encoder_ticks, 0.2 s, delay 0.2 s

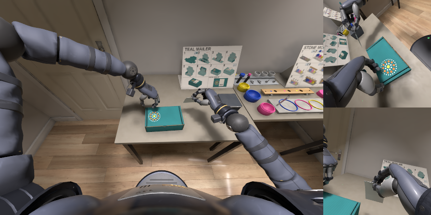R joints -3 44 -12 129 21 -27 49, 508 -172 188, 54 55 -64, 78 -3 63, 0, tips 16 41 123, 23 51 124, 6 52 123, -10 43 56, -22 42 50. L joints 116 22 -137 97 -43 34 133, 501 73 134, -2 21 -98, -6 98 21, 40, tips 15 -19 124, 24 -75 125, 7 -75 126, -10 -40 66, -22 -39 59. Torso joints 702. Base. Head 0 53. Camera 124 0 605, 60 0 -80, 0 -100 0
2009,2550,1913,3519,2289,1743,2601,0,16,41,123,23,51,124,6,52,123,-10,43,56,-22,42,50,3366,2299,487,3149,1561,2435,3562,40,15,-19,124,24,-75,125,7,-75,126,-10,-40,66,-22,-39,59,702,0,0,2048,2048,2648

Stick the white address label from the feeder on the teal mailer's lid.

2033,2328,1793,3558,2091,1611,2569,1,17,55,117,21,41,120,5,47,121,-10,43,56,-21,42,50,3366,2299,487,3149,1562,2436,3562,40,15,-19,124,24,-74,125,7,-74,126,-10,-40,65,-22,-40,59,701,0,0,2048,2049,2648
